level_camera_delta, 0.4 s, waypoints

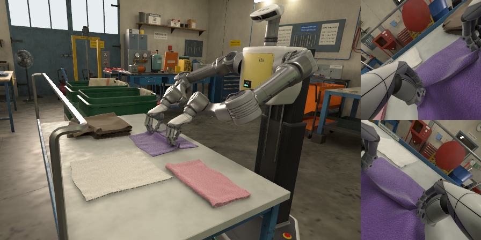R -126 405 1242, -7 100 -5, -83 -8 -55, 1, tips 19 49 130, 27 67 135, 7 65 135, -11 60 131. L -16 405 1078, -7 100 -4, 83 8 55, 0, tips 19 -51 130, 21 -66 136, 6 -62 135, -11 -58 132. Base. Camera 1236, 1 26 96, 100 -4 0

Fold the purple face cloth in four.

R500472500503500495499t502524487i496478491m500489495r500499500 L499471500503499495500t502476487i500523491m500509496r500500500 B500500500
